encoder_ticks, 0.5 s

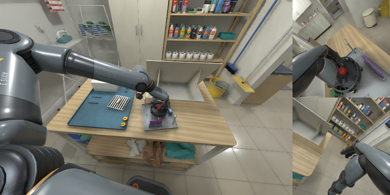R joints 7 81 52 103 -94 112 -172, 380 -418 372, 1 0 -100, 100 0 1, 96, tips 17 -13 122, 29 106 123, 6 107 125, -18 107 121. L joints 101 69 -102 125 106 -30 -11, 484 37 84, 0 0 -100, -23 97 0, 24, tips 17 -26 123, 25 -65 124, 6 -67 124, -14 -43 56. Torso joints 595. Base. Head 15 45. Camera 129 21 512, 68 18 -71, 25 -97 0
2124,2968,2637,3225,976,3318,89,96,17,-13,122,29,106,123,6,107,125,-18,107,121,3196,2837,886,3474,3259,1703,1919,24,17,-26,123,25,-65,124,6,-67,124,-14,-43,56,595,0,0,2048,2214,2563

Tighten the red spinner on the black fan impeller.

2125,2969,2637,3222,976,3318,87,96,17,-13,122,29,106,124,6,107,125,-18,107,121,3092,2864,916,3588,2658,1583,2717,28,17,-24,123,25,-68,124,6,-69,124,-14,-42,59,594,0,0,2048,2214,2563
